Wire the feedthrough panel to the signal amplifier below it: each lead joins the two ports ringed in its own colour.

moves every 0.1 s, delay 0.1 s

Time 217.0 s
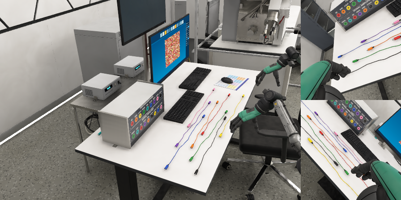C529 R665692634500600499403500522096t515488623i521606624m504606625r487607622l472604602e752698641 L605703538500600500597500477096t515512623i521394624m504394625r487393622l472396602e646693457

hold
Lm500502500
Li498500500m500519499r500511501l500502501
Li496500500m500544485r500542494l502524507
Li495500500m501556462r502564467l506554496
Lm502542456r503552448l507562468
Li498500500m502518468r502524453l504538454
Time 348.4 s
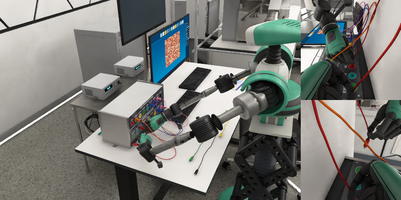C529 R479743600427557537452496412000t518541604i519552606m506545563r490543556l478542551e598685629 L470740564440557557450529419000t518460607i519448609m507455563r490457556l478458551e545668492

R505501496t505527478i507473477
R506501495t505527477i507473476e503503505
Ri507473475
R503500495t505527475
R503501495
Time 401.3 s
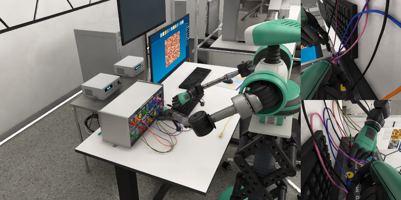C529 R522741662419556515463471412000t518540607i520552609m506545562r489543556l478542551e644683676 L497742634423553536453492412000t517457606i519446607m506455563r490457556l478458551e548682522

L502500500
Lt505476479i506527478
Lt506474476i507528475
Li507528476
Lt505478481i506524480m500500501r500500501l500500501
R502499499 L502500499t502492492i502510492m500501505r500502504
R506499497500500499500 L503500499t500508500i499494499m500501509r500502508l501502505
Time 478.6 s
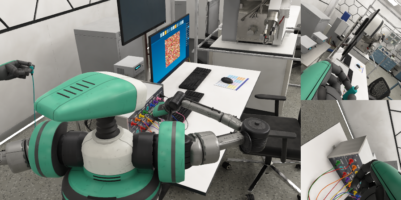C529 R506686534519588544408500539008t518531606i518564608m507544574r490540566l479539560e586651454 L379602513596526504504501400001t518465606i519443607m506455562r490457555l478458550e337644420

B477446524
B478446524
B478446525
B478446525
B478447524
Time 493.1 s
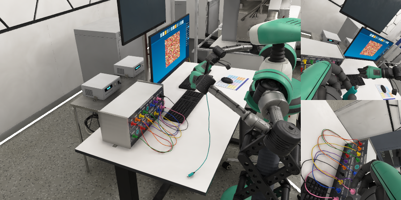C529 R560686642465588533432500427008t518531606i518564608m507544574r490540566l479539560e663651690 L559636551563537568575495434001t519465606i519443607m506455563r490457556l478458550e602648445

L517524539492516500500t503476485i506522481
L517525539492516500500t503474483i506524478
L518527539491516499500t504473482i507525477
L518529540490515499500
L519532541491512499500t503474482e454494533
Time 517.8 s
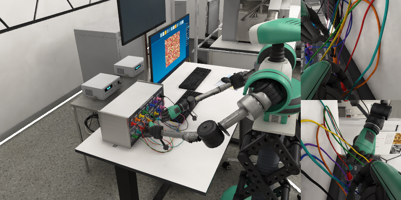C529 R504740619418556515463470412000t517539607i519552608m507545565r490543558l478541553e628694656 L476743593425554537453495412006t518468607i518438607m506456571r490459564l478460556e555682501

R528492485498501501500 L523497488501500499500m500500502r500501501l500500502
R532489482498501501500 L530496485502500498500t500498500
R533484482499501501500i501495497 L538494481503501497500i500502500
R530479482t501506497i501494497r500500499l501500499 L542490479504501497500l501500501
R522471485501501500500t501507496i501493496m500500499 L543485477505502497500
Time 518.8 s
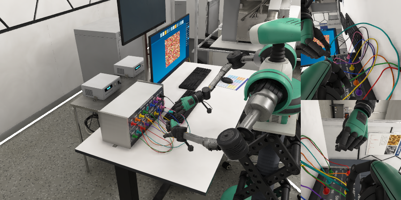C529 R522717607419555520459472413000t519539607i524550608m507545563r490543556l478542551e627666675 L509726574432557547451512414008t518469607i518436608m506457574r490460566l478461559e569670467

R463497513507501497500t499505497i496497498 L473465505506502495500
R464505514507501497500t500506497i497496497 L461480511506502495500
R468510513506501497500t501507496i500494496 L457497515505501496500
R473509512505501497500i501493496 L459508515505501497500
R479508510504501498500t502509495i502492495e484493485 L466511514504501497500
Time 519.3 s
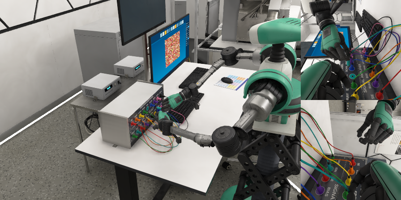C529 R504718614423556529456485411000t517539607i519551608m507545563r490543556l478542551e614657669 L493715579439557555449525417008t518470607i518436608m506457574r490460566l478461560e565670472

R484506508504501499500e489495488 L473510511
R488505506 L481508509501500499500
R492503504t501506497i501495497 L487506507
Rt501505498i501496498 L494504503
Rm499500501r500499501l500499501
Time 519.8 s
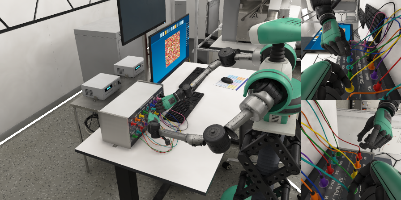C529 R497721618424556532455490411000t516539607i519551608m507545563r490543556l478542551e609656663 L481720584441557557449529419008t518470607i518436608m506457574r490460566l478461560e559678486

Ri501496497m499500502
R500500500
Rr500500501l501500501 L500500500
hold
hold
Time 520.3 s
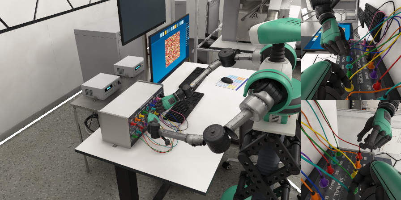C529 R497721618424556532455490411000t516539607i519552608m506545564r490542557l478541552e609657663 L481720584441557557449529419008t518470607i518436608m506457574r490460566l478461560e559678487

hold
L500499501
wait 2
R496500500
R493501500
R491502499
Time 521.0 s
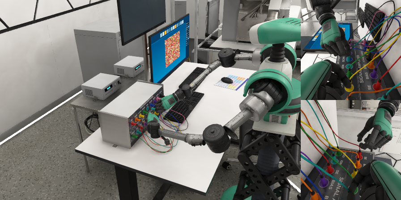C529 R496721618424556532455490411000t516539607i519552608m506545564r490543558l479541552e609657662 L481720585441557557449529419008t518470607i518436608m506457574r490460566l478461560e558678487

R491502499
R494501502
R497500505
R498499506 L500499500
R499499505
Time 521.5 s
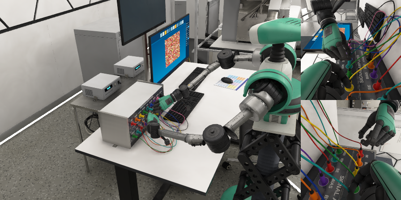C529 R493722619424556532455490411000t516539607i519552608m506545564r490543558l479541552e607658660 L481720584441557557449529419008t518470607i518436608m506457574r490460566l478461560e558678487

R499500505
R499500505
R498499504i501495497
Rt502505497i501494497
Rt502506496i501493496m500500499r499500499l500500499
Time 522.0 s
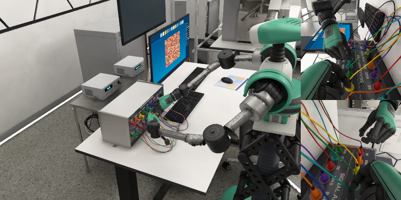C529 R492722620424556532455490411000t517539607i519552608m506545564r490543558l479541552e608659660 L481720584441557557449529419008t518470607i518436608m506457574r490460566l478461560e558678487

Rt502507496
Rt502508496i502492496r500501498
Rt502512494i502490494r500500499
R497499501t504521486i504482486m500500501r500500501l500500501
R495499501t506529477i507475476
R494499502t506529476i507474475m501500500r500501500l501500500
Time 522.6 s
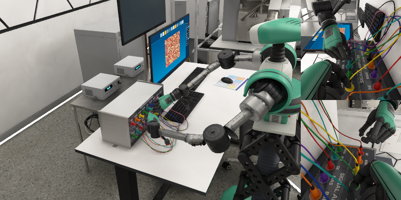C529 R492721620424556532455490411000t517539606i519551608m506545564r490543557l478541552e607659660 L481720584441557557449529419008t518470607i518436608m506457574r490460566l478461560e558678487

R493499505r500500499l500500499
R492499507i507474476m500500499
R492499508r500500499
R491499509
R489499510
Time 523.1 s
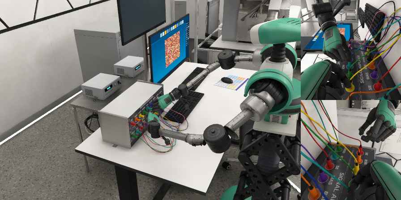C529 R491721621424556531456490411000t518541605i519551607m506545563r490543556l478541551e607659659 L482719584441557557449529419008t518470607i518436608m506457574r490460566l478461560e558678487

R488499511l501501500
R488500511
R488500512t505527478
R487499514
R485498516m500501499
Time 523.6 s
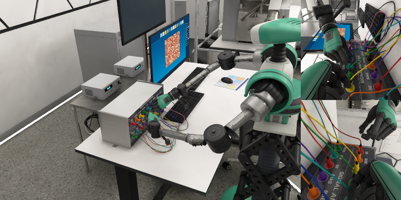C529 R490721621424557531456489411000t518541605i519552607m506545563r490543556l478542551e606659658 L482719584441556557449529419008t518470607i518436608m506457574r490460566l478461560e559678487

R484498517
R482498519i506474478
R481498520t505526480
R496503502500500500500
Ri506474480
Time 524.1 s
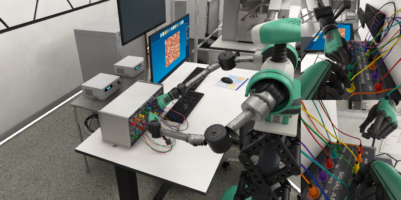C529 R490721622423557530457489410000t518542603i520552605m506546562r490543556l478542551e606660658 L482719584440556557449529419008t518470607i518436608m506457574r490460566l478461560e559678487

Ri506474478
Rt505526479
hold
hold
R499501501
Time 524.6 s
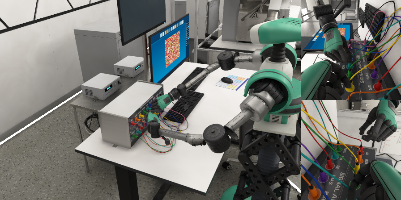C529 R490722621423557530457489410000t518542605i519552607m506545562r490543556l478542551e606660659 L482719584441557557449529419008t518470607i518436608m506457574r490460566l478461560e558678487

R503501497
R503502497i507473476
R503501498
Rt505525477
R502500498
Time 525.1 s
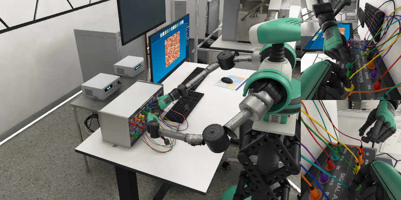C529 R491722621423557530457489410000t517543606i519553608m506545562r490543556l478542551e607660659 L481720585441557557449529419008t518470607i518436608m506457574r490460566l478461560e558678487

R500499500500500500500
R501499500
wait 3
R501499500
hold
hold
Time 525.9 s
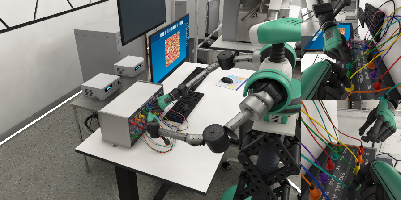C529 R491722621424557530457489410000t517543606i519553608m506545562r490543556l478542551e607660659 L481720584441557557449529419008t518470607i518436608m506457574r490460566l478461560e558678487

hold
R501500498 L504498498
R502501496t505521482i506477480m500499502r500500501l501499501 L508496496
R503500496t502508493i502491492m500497504r500498504l500500503 L512494495
R504500497t500492500i499507499m500499509r500498508l501498507 L514493494
R509498496t500488501i498511500m500499509r500499504l500498504 L516493493
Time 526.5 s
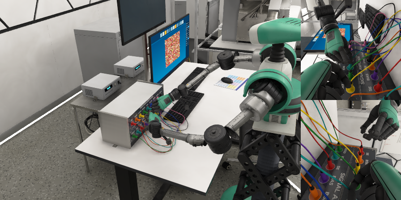C529 R491722621423557531456489411000t517542606i519552608m506544564r490542558l479542552e607660659 L484719583441557557450529419008t518470607i518436608m506457574r490460566l478461560e560677484

R516497494499499499500t501487502i498512500r500500502l500499502 L518492493499499500500
R523493498498500501500t500492501r500500502l500500502 L521491492498498500500
R531493501495501502500t500498500i500502500m500500502l500500502 L523491492497498501500
R541491506490501503500 L524491492496497501500
R546489511486501504500r500500502l500500501 L525490492495496500500
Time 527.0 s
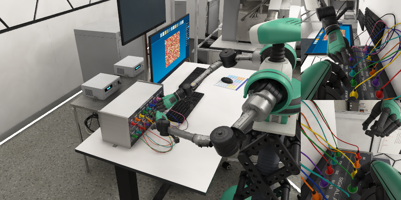C529 R500720619423557528457486411009t517530606i518565607m506543573r490541564l478540558e613659667 L493715579439558554451527417008t518470607i518436608m506457574r490460566l478461560e564671473

R549488516485501505500i500499500 L526490492495496500500
R549488518487502505500r500499501l501499501 L526490492495496500500
R549488520490502503500 L525491491495496500500
R548489521494501500500 L524491491495496500500
R547489522499501497500 L523492491495496500500
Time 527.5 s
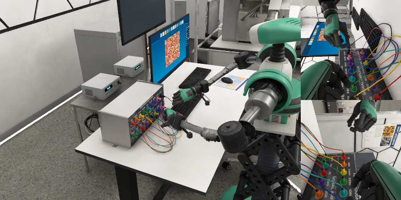C529 R525714626420557518456463418008t517530606i518564607m506543574r490540566l479539559e642670682 L506710574435562544458518411008t518470607i518436608m506457574r490460566l478461560e568658464

R546489522503502495500 L522492492496496500500
R545489522507502493500e533456515 L520493493497496499500
R543490522510502491500e530453511 L518494494497497499500
R539490521511502490500 L515494495497498500500
R534492519511501491500 L513494496498498500500
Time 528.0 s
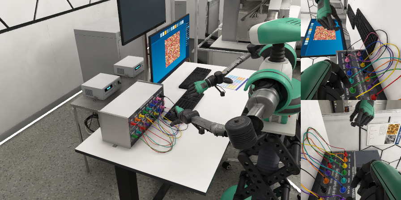C529 R549708637425562524451473417008t517530606i518564607m506543574r490540566l479539559e663654689 L518707569432565535464512408008t518470607i518436608m506457574r490460566l478461560e574650458

R528494516509501493500 L512496496
R521496512506501495500 L510497497499499500500
R512498507503500496500 L505498498
L502499500
hold
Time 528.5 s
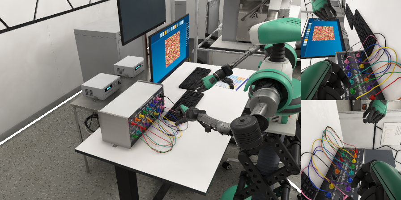C529 R563705644433566533448490415008t517530606i518564607m506543574r490540566l479539559e675644689 L523705567431565532466510407008t518470607i518436608m506457574r490460566l478461560e577648456

hold
hold
hold
hold
L501500499
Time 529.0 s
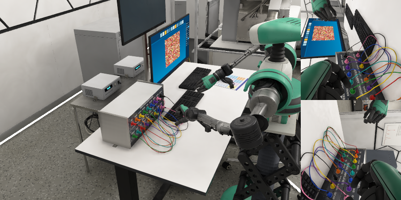C529 R563705644433566533448490415008t517530606i518564607m506543574r490540566l479539559e675644689 L523705567432566532466510407008t518470607i518436608m506457574r490460566l478461560e577648456

hold
hold
L500500500
hold
hold
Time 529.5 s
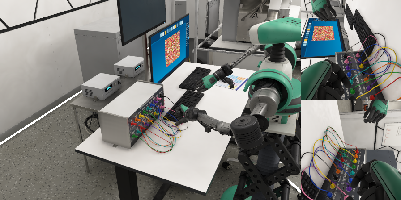C529 R563705644433566533448490415008t517530606i518564607m506543574r490540566l479539559e675644689 L523705567432566532466510407008t518470607i518436608m506457574r490460566l478461560e577648455

hold
hold
hold
hold
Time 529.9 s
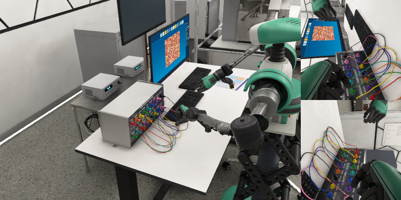C529 R563705644433566533448490415008t517530606i518564607m506543574r490540566l479539559e675644689 L523705567432566532466510407008t518470607i518436608m506457574r490460566l478461560e577648455

hold
hold
L500500500
done
